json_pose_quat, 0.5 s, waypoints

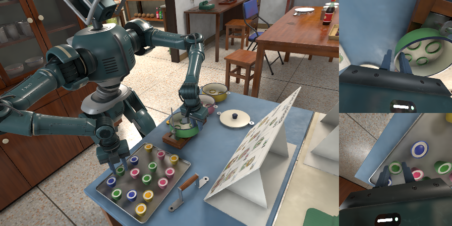R 350 -300 32, 0 1 -100, 57 82 1, 35. L 492 47 58, 0 21 -98, -100 2 0, 22. Base. Camera 899 -582 667, -55 61 -57, 79 61 -11
{"right": {"position": [0.350, -0.300, 0.032], "rotation": [0.001, -0.301, -0.954, -0.004], "gripper": 0.035}, "left": {"position": [0.492, 0.047, 0.058], "rotation": [0.074, -0.696, 0.710, 0.076], "gripper": 0.022}, "base": [0.000, 0.000, 0.000]}

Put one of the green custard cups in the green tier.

{"right": {"position": [0.352, -0.295, 0.111], "rotation": [-0.001, -0.305, -0.952, -0.005], "gripper": 0.030}, "left": {"position": [0.491, 0.052, 0.106], "rotation": [0.069, -0.702, 0.705, 0.078]}}
